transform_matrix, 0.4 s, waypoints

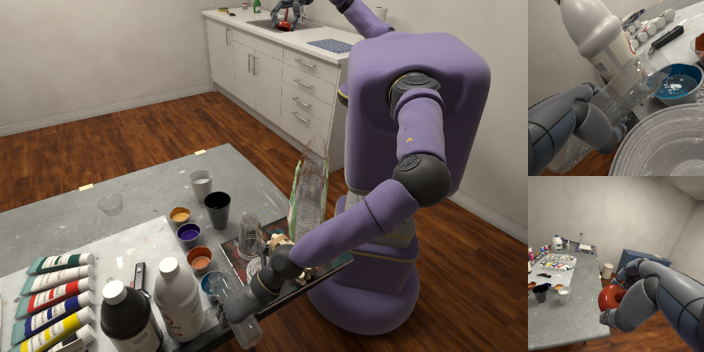R 466 -98 1234, 9 49 -87, 94 24 23, 41, tips 17 12 106, 26 68 107, 7 69 107. L 428 706 778, 12 2 -99, -74 -66 -11, 0, tips 19 -28 101, 26 -40 102, 7 -40 102. Camera 293 1022 1439, 17 -78 -61, -98 -21 1
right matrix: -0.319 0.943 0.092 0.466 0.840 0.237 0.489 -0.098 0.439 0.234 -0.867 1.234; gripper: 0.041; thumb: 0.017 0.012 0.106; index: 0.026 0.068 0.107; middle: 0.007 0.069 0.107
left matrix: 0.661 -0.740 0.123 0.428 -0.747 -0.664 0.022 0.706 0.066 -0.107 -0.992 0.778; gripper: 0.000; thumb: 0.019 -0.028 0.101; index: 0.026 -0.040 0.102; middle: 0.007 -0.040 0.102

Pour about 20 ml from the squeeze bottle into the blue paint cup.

right matrix: -0.319 0.943 0.092 0.466 0.838 0.236 0.491 -0.098 0.441 0.234 -0.866 1.234; gripper: 0.025; thumb: 0.019 0.063 0.081; index: 0.026 0.032 0.088; middle: 0.007 0.046 0.100
left matrix: 0.661 -0.740 0.123 0.429 -0.747 -0.664 0.022 0.706 0.066 -0.106 -0.992 0.778; thumb: 0.023 -0.066 0.080; index: 0.026 -0.016 0.084; middle: 0.007 -0.028 0.096
